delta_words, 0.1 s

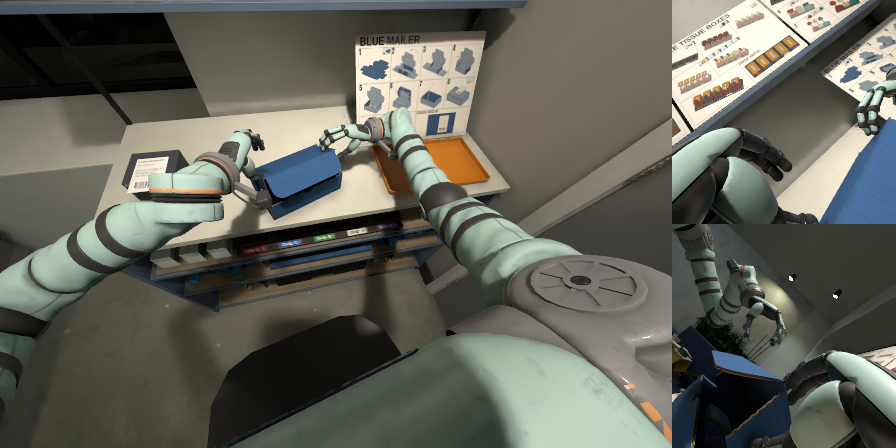R 9 417 466, -73 62 -29, -59 -78 -20, 45, tips 13 11 104, 18 68 105, 3 68 105. L -138 337 344, 15 85 50, 5 50 -86, 44, tips 13 -11 104, 18 -67 105, 4 -67 105. Base. Camera 531, 5 86 51, 100 -6 0

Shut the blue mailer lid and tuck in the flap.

R right 0 close 1t500501500i499498500m500500500 L right 31 up 1 away 16 tipnear 8 ccw 13 tipleft 2 close 1i500500500m500500500 B500500500
